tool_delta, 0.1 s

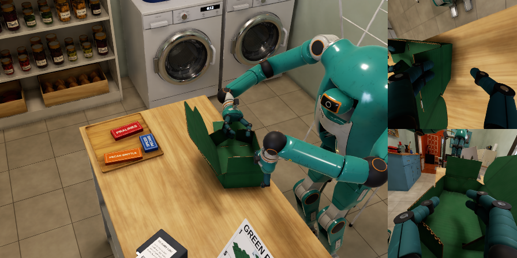R 189 1104 1251, 21 10 -97, -95 -20 -22, 50, tips 0 -34 145, 12 34 146, -12 34 147. L 239 1059 995, -3 93 36, 8 36 -93, 69, tips 0 44 146, 12 -43 146, -12 -43 147. Base. Camera 2044, 0 65 76, 100 0 0

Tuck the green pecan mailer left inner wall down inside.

R493498501499501499502t500497501i500500500m500500500 L500481507497501500501t500500500i500500500m500500500 B500500500
